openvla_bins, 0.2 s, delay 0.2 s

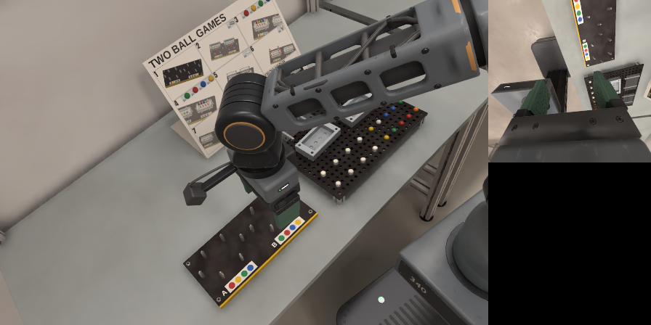R 41 56 580, 19 60 78, -56 -59 59, 74. Base. Camera 751, -19 -59 -78

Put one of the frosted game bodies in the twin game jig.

136 106 154 128 126 125 201 128 128 128
